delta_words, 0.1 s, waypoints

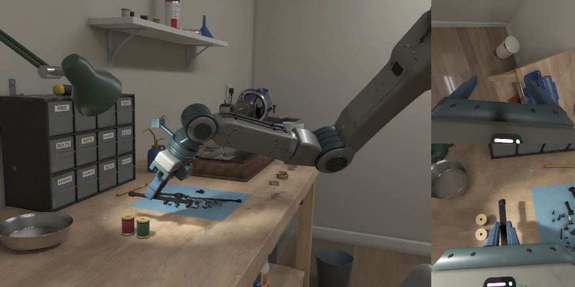R -142 270 916, -52 83 20, 36 0 93, 14. L 50 191 110, -60 80 -6, -63 -42 66, 110. Camera 1236, 0 16 99, 100 -2 0

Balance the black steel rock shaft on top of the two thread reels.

R left 22 down 3 near 38 tipaway 0 close 14 L down 1 near 1 tipaway 0
